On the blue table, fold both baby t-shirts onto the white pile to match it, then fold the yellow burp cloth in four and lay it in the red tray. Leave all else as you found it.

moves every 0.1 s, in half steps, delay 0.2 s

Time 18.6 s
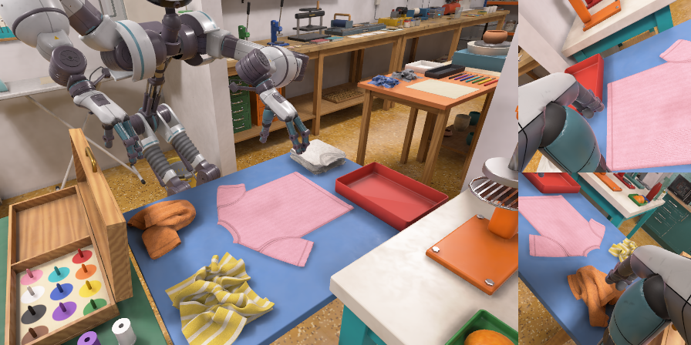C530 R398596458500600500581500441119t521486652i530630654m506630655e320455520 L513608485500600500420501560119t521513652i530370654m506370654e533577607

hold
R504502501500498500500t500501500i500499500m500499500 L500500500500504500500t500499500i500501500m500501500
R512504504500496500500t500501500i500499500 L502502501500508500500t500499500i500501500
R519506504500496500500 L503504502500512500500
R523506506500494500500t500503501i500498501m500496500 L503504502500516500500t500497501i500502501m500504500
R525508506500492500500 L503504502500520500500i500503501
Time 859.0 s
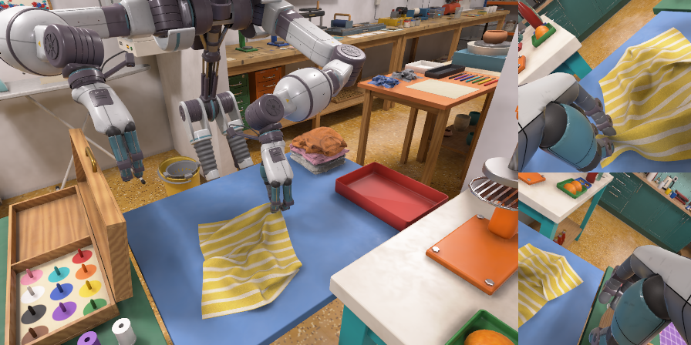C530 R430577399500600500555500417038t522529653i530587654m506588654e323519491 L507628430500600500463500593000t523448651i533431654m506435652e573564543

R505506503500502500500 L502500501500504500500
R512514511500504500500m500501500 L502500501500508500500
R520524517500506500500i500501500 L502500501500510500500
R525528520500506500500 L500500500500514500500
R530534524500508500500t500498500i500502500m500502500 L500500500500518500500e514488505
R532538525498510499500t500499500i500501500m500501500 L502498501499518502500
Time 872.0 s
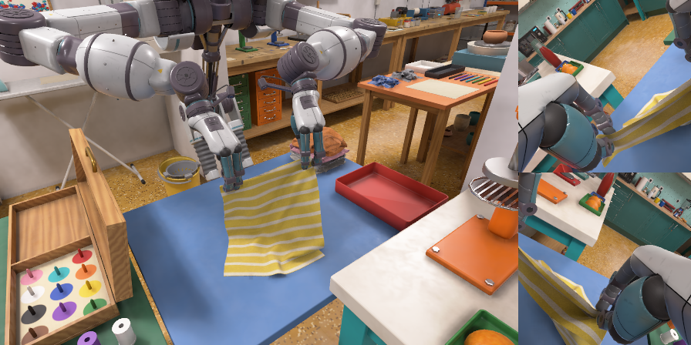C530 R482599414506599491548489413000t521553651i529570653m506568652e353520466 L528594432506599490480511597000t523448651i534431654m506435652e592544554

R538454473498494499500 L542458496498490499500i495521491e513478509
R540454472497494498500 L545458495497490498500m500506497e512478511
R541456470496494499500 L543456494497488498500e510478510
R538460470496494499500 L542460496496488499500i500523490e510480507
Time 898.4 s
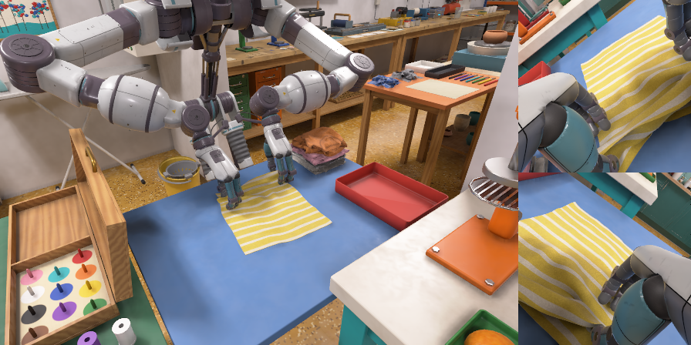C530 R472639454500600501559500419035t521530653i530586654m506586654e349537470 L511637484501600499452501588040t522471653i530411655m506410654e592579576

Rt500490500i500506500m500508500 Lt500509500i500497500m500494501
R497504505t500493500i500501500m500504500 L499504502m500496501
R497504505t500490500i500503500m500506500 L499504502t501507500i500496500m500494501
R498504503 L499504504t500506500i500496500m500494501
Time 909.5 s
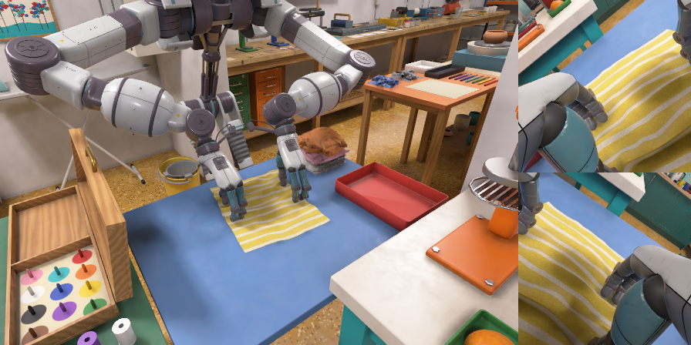C530 R475639442500600499551499414062t521517653i530599655m506599654e354538467 L519637463500600499460501592072t521489653i530396655m506398654e591575570

Rt502524494i500484497m500489498 Lt502468493i500521497m500515498
Rt500507499i500492499m500492500 Lt501484496i500514497m500512498
Rt499494504i500500502m500496502 Lt499500501i500505500m500509500
R502504501t498490505i500504502 Lt499509504i500499501m500504501
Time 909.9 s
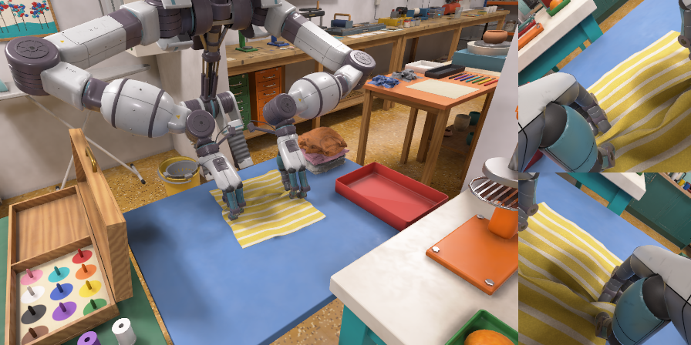C530 R475640442500600499551499414011t524551646i530578651m506585651e354538467 L519638462500600500460500592015t524452647i530420652m506413652e590575570

Rt499492504m500499502 L500504500t499510504i500497502m500502502
R499508502t499494502i500502501m500499501 Lt499508503m500501502
Ri500501501m500499501 L500506500m500501501
R499508502t500495502 Lt499504501i500498501
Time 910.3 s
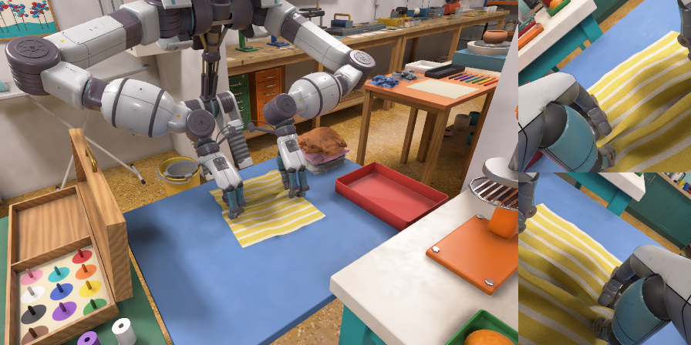C530 R476639442500600499551499414018t522543651i530581653m506582653e354538467 L519638463500600499460500592018t523459651i530421653m506419653e590575570

Rt499491502i500503501m500502501 Lt499507501i500495501m500496501
Rt499486502i500508501m500508501 Lt499515502i500488502m500489502
R498508499t500481502i500511501m500512501 L500506500t499519502i500484501m500484501
R498506499t500482501i500511500m500512500 Lt500517501i500485501m500485501
Rt500484501i500508500m500509500 L501506498t500514500i501489500m500488500
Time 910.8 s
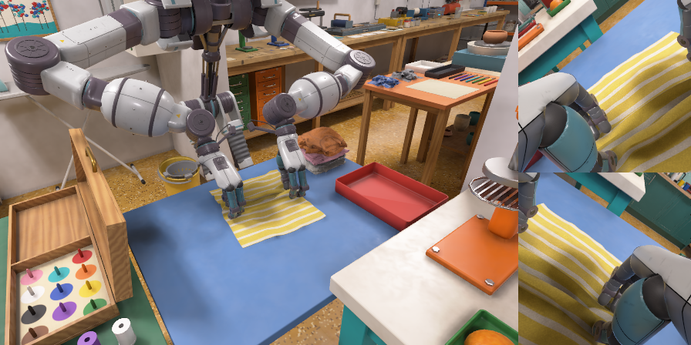C530 R475639442500600499551499414028t521537652i530586654m506585654e354538467 L519637463500600499460501592033t521468653i529414654m506415654e590575570

Rt500488501i500502500m500506501 Lt500511500i501493500m500492500
Rt500490501m500504501 Lt500508500i501494500
Rt500498501m500501501 Lt500499500i500499500m500499500
R500506500t500503500 Lt501492500i500502500
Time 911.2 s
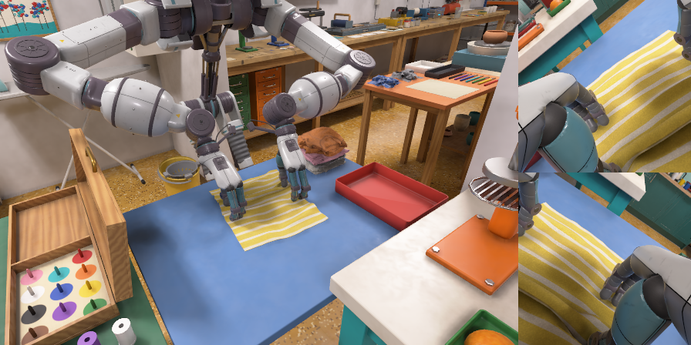C530 R475639442500600500551500414053t521522653i530595655m506595654e354538467 L519637463500600499460501592062t521484653i530402654m506401654e591575570

Rt501513498i500494499m500497499 Lt501479498i499511499m500505500
Rt502523496i500487498m500493499 Lt502468494i499519497m500509499
Rt503532492i500481496m500490497 Lt503465491i500523496m500512498
Rt503529492i500482496m500489498 L500504500t502475493i500518496m500512498
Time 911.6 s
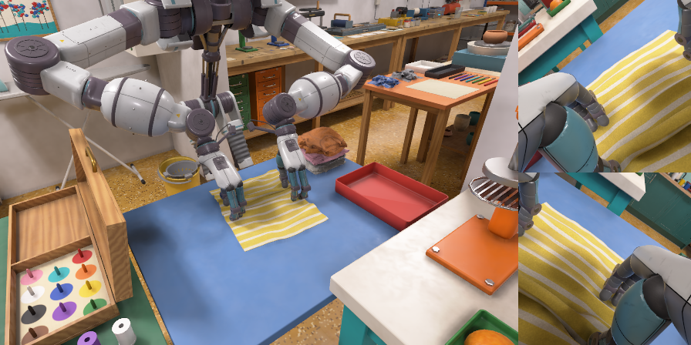C530 R475639442500600499551500414046t521526653i530591654m506594654e354538467 L519637463500600500460500592047t522472652i530407654m506403654e591575570

Rt501515496i500489498m500492499 Lt501491499i500508499
R499502502t499500501i500498500 L500502500t499504503i500501501m500505501
R499504502t498493504i500502501m500498501 L500504500t498510505i500497502m500502502
R500506500t498491504i500503502 Lt498510504i500497502
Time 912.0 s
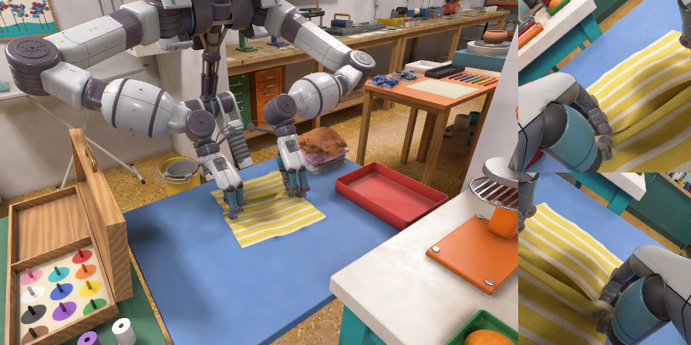C530 R475640442500600499551499414004t524553647i530574651m506582652e354538467 L519638463500600500460500592004t524446646i529425651m506416651e590575570

Rt499491504i500504502m500500502 Lt499508503i500496502m500501501
R500508500 L500506500t499506502
Rt500495501 L500508500t500505502
R500508500t500493501i500504501m500502501 L500508500t500508502i500496501m500498501
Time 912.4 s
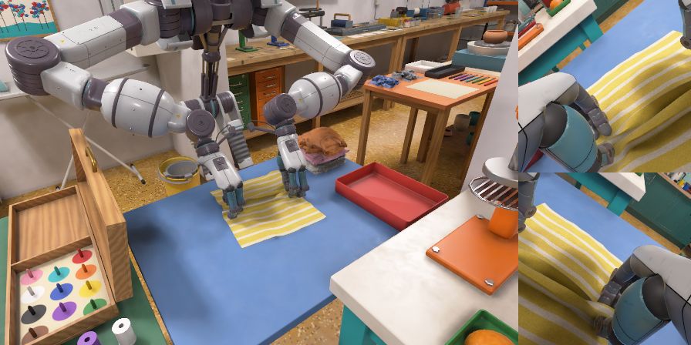C530 R475640442500600499551499414012t522545651i530576653m506581653e354538467 L519638463500600499460500592014t522455651i530423653m506418653e590575570

Rt499488502i500508501m500505501 Lt500514502i500491501m500494501
Rt499486502i500511501m500507501 L500506500t499518502i500488501m500492501
R498506499t500486502i500510501m500507501 Lt499517502i500489501m500493501
Rt500487502i500508501m500506501 Lt499515502i500492501m499495501
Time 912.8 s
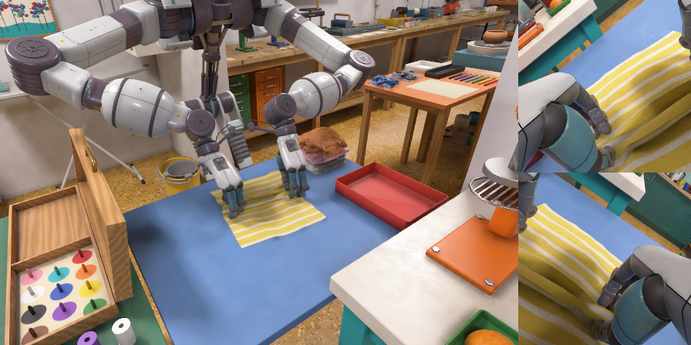C530 R475639442500600499551499414018t522541651i530578653m506581653e354538467 L519638462500600500460500592019t522458651i529420654m506417654e590575570

Rt500488501i500505501m500504501 L500506500t500512501m499496500
Rt500490501m500503501 Lt500510501i501495501
Rt500497501i500501501m500500501 Lt500505500i501498500m500500501
R500506500t500501500m500501500 Lt500493500i500502500m500502500
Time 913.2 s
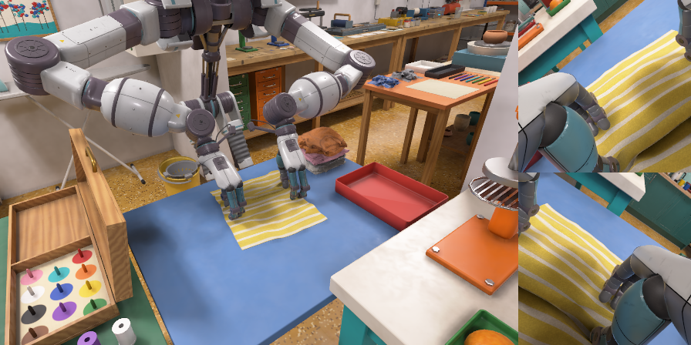C530 R475639442500600499551499414039t521529653i530589654m506588654e354538467 L519637463500600500460500592045t521475653i529411654m505409654e590575570

Rt501512498i500494499m500497499 L501504498t501480497i500509498m501506499
Rt502523495i500487497m500493498 L500506500t502469493i499517496m501509497
Rt503531491i500480494m500490497 Lt503466489i500521494m501511496
Rt503528490i500481494m500489497 Lt502479493i500514497m500509498
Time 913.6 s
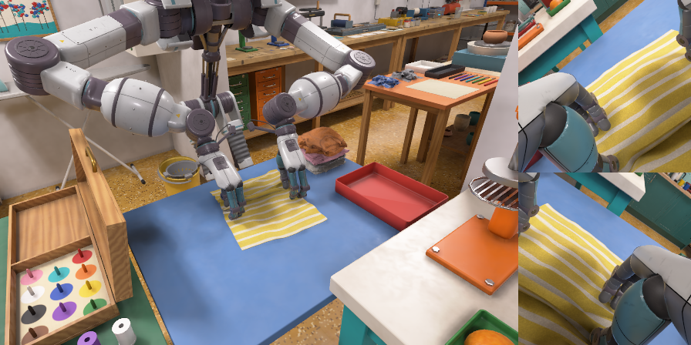C530 R475639442500600499551499414034t521532652i530587654m506587654e354538467 L519637463500600500460500592032t522466652i530415654m506412654e590575570

Rt502515495i500489497m500493499 Lt500495499i500504500m500504500
R499502502t500503500i500495499 L500502500t499503502i500500501m500501501
R500504500t500498502i500498501m500500501 L500504500t499506503i500499501m500500501
R500506500t499495503i500500501m500500501 Lt499507504i500498502m500500502
